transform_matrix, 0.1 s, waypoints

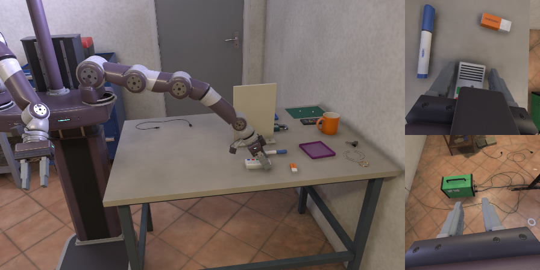R 456 60 1027, 76 7 -65, 10 -100 0, 36. L 149 839 822, 7 52 -85, 99 -14 0, 67. Base. Camera 1222 462 1522, -89 9 -45, 13 99 -4
right matrix: 0.644 0.099 0.759 0.456 0.067 -0.995 0.074 0.060 0.762 0.003 -0.647 1.027; gripper: 0.036
left matrix: 0.117 0.990 0.073 0.149 0.844 -0.138 0.518 0.839 0.523 0.001 -0.852 0.822; gripper: 0.067
base: 0.000 0.000 0.000

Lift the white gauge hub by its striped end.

right matrix: 0.645 0.102 0.757 0.456 0.073 -0.995 0.071 0.060 0.760 0.009 -0.649 1.026
left matrix: 0.120 0.990 0.070 0.149 0.842 -0.139 0.521 0.839 0.525 -0.003 -0.851 0.822; gripper: 0.009
